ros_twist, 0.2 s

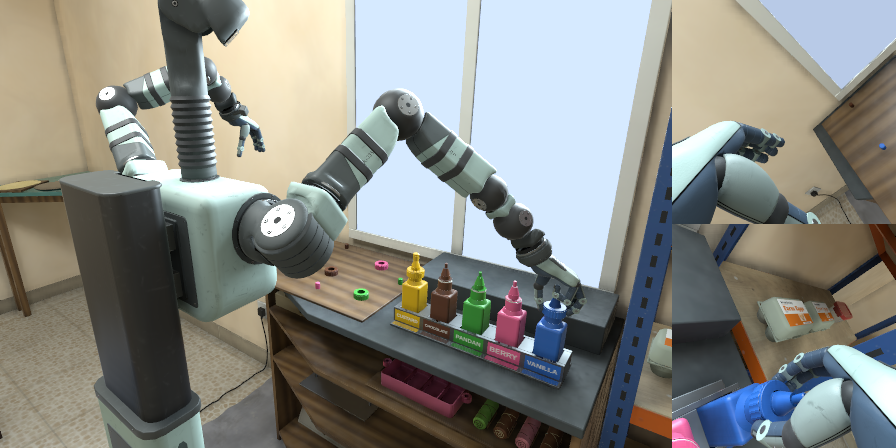R 483 -513 152, 0 1 -100, 39 -92 -1, 35, tips 12 15 104, 20 62 105, 5 63 105, -8 34 48. L 441 331 394, 0 0 -100, -99 -17 0, 81, tips 13 10 103, 18 -89 104, 3 -89 105, -11 -90 102. Base. Camera -377 -681 593, 72 61 -32, 64 -77 -2

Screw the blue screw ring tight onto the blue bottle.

right_twist: {linear: {x: -0.003, y: 0.000, z: 0.000}, angular: {x: -0.01, y: -0.01, z: -2.07}}
right_gripper: {position: 0.020}
right_thumb: {thumb_x: 0.000, thumb_y: 0.000, thumb_z: 0.000}
right_index: {index_x: 0.000, index_y: 0.000, index_z: 0.000}
right_middle: {middle_x: 0.000, middle_y: 0.000, middle_z: 0.000}
right_ring: {ring_x: 0.000, ring_y: 0.005, ring_z: -0.006}
left_twist: {linear: {x: -0.001, y: 0.002, z: 0.000}, angular: {x: 0.00, y: 0.00, z: 0.00}}
left_gripper: {position: 0.081}
left_thumb: {thumb_x: 0.000, thumb_y: 0.000, thumb_z: 0.000}
left_index: {index_x: 0.000, index_y: 0.000, index_z: 0.000}
left_middle: {middle_x: 0.000, middle_y: 0.000, middle_z: 0.000}
left_ring: {ring_x: 0.000, ring_y: 0.000, ring_z: 0.000}
cmd_vel: {linear: {x: 0.000, y: 0.000}, angular: {z: 0.00}}
